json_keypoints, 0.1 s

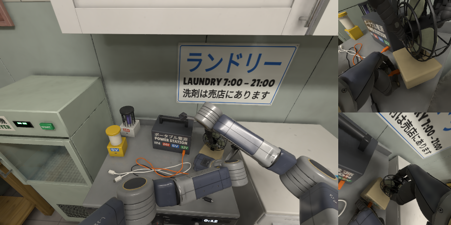R 579 -237 990, -5 -17 -99, 87 -50 4, 31, tips 12 25 123, 20 66 125, 4 77 125, -13 74 122, -27 66 109. L 527 -206 867, 32 -24 -91, -67 -75 -4, 2, tips 17 -34 106, 19 -57 108, 7 -45 62, -10 -43 56, -22 -42 50. Base. Camera 120 -7 1462, 82 -6 -57, -8 -100 0
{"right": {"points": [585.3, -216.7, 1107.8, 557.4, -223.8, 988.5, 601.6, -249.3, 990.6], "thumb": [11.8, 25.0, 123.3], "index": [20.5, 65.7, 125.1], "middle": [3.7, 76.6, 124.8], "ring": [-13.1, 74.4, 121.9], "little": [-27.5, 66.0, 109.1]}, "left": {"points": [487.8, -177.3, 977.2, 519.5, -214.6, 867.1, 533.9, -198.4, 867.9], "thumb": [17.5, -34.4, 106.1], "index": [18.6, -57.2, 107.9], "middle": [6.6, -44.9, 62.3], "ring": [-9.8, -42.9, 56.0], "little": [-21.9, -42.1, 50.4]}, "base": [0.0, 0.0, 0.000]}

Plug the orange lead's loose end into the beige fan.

{"right": {"points": [587.0, -218.2, 1105.5, 556.3, -223.9, 986.4, 603.7, -251.3, 988.1], "thumb": [11.8, 23.0, 123.4], "index": [20.5, 68.6, 125.1], "middle": [3.7, 79.6, 124.8], "ring": [-13.1, 77.4, 121.9], "little": [-27.5, 70.0, 109.1]}, "left": {"points": [489.6, -178.3, 976.1, 519.8, -216.4, 865.6, 536.7, -197.4, 866.6], "thumb": [17.5, -31.4, 106.1], "index": [18.6, -60.2, 107.9], "middle": [6.6, -44.9, 62.9], "ring": [-10.1, -43.7, 55.2], "little": [-21.5, -42.1, 50.4]}}
